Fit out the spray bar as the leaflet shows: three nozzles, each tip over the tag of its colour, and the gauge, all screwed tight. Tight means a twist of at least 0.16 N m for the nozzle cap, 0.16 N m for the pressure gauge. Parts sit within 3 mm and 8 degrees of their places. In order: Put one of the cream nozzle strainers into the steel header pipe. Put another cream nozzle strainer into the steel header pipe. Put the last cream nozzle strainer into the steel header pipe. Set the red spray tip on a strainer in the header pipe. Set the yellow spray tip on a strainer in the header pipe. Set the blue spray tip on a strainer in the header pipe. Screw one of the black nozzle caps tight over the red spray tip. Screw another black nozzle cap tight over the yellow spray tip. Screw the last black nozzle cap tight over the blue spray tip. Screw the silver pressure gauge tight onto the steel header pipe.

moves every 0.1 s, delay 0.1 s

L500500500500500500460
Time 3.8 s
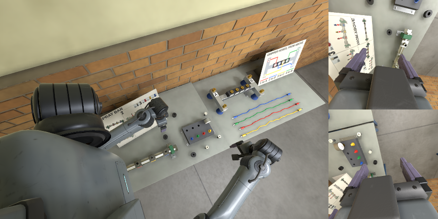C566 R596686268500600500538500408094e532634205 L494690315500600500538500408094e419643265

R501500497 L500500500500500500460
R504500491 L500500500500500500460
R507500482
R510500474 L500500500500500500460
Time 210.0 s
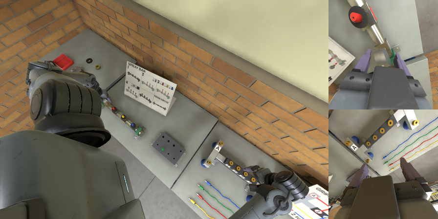C567 R609689238500600500540500408094e535642187 L386738365500600500409500457067e389607321

L500500501500447500500
L501500500500447500500
L500500500500446500500
L500501500500447500500
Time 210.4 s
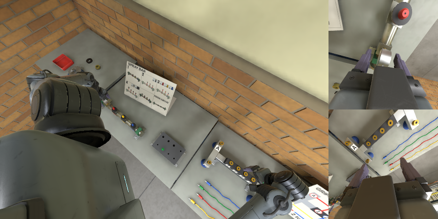C567 R609689238500600500540500408094e535642187 L386738365500600500461500408067e388612315

L501501500500447500500
L500500500500447500500
L500500500500447500500e507518486
L500500500500447500500
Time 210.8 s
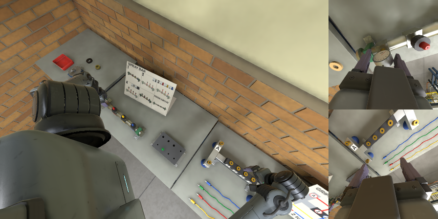C567 R609689238500600500540500408094e535642187 L386738365500600500542500409067e390619309

L500501499500446500500
L500500500500447500500
L500500500500447500500
L500500500500447500500
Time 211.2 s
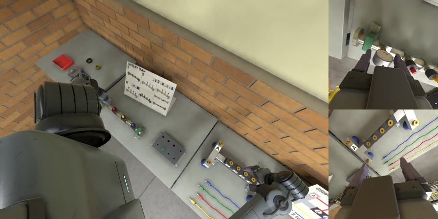C567 R609689238500600500540500408094e535642187 L386738365500600500595500469067e394626304

L500500500500447500500
L500500501500447500500
L500501501500446500500
L500501500500447500500
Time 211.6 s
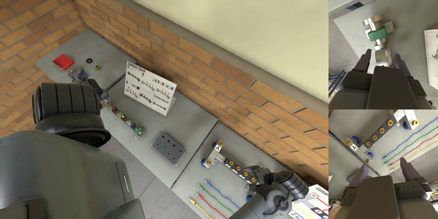C567 R609689238500600500540500408094e535642187 L386738365500600500581500559067e401634299

L500500500500447500500
L500500500500447501500
L500500500500447501500
L500500500501447500500
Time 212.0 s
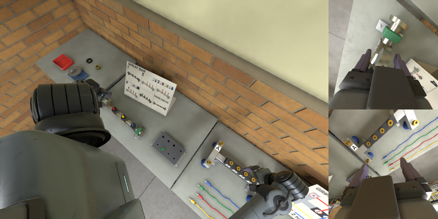C567 R609689238500600500540500408094e535642187 L386738365500600500522500598067e407639296

L500500501501447500500
L500501500500448500500
L501500500500457501500
L500500500500469501474
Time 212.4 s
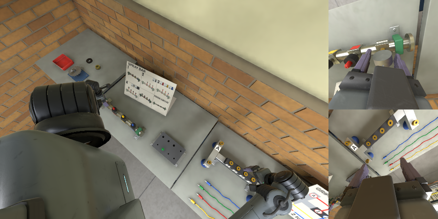C567 R609689238500600500540500408094e535642187 L386738365501600500443500582067e417645294

L500500500500484500500
L499500501500495500500
L500500501
hold
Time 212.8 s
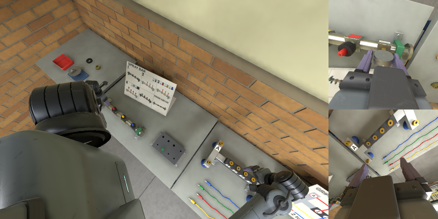C567 R609689238500600500540500408094e535642187 L386738365501600500421500561050e422647293

hold
hold
hold
L500500500500513501500
L500500500500527501500
